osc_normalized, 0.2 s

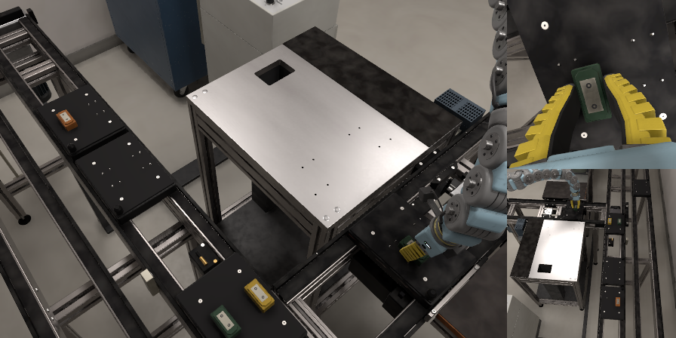R 700 61 912, -4 -28 -96, -99 16 0, 29. Base. Camera 1274 133 1800, -43 -43 -79, -70 71 -1

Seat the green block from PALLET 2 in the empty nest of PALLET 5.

[0.001, 0.001, 0.069, 0.000, 0.000, 0.000, 0.58, 0.000, 0.000, 0.000]
